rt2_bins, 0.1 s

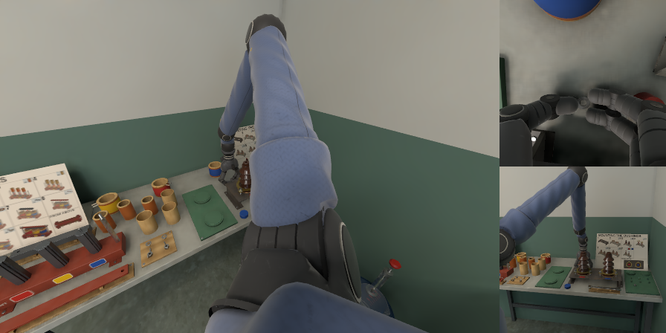R 514 -819 -7, 0 0 -100, -49 -87 0, 11, tips 0 -18 159, 15 16 160, -15 15 160. Base. Head -68 32. Camera 88 -92 642, 32 -78 -53, -93 -38 0

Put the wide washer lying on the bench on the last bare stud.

0 127 128 127 128 128 128 249 128 130 128 128 127 128 128 127 128 128 128 128 128 128
